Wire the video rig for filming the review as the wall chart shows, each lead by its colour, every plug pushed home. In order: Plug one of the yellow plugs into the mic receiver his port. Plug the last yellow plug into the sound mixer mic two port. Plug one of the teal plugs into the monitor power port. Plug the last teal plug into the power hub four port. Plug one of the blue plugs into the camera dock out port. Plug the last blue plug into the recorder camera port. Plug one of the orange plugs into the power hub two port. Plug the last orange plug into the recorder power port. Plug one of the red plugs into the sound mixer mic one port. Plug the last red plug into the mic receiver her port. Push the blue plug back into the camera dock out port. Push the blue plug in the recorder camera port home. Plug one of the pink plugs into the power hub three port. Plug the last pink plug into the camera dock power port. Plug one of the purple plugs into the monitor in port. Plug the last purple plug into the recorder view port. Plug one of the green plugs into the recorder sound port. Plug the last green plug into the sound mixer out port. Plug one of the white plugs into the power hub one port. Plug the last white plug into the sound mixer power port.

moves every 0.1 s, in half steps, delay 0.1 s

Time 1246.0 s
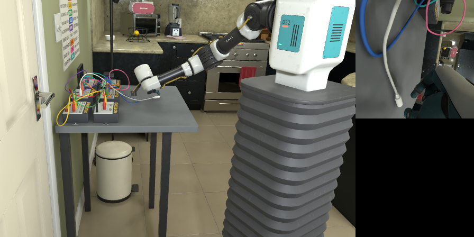C520 R474616659561562550437500578010t515529624i515565626m507543574r490540566l479539560e538559616

hold
R499506496
R500516493
R500520490
R500514493
R501510494500500500500
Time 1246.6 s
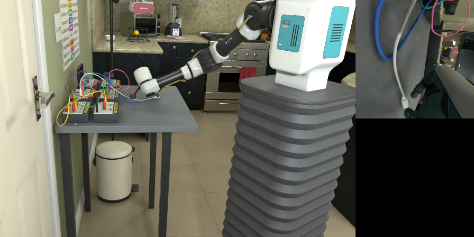C520 R474619658561561549437500578010t515529624i515565626m507543574r490540566l479539560e537562612

R500508497
R503508498
R503506498
hold
R502498499
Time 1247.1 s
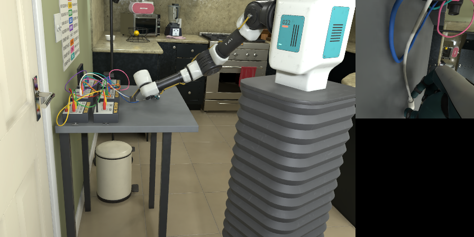C520 R474622658562561549437500578010t515529624i515564626m507543574r490540566l479539560e536565610

hold
Ri500500499
hold
Rt500505500i500495500
Ri500497500
Ri501496500
Rt501504500i501494500
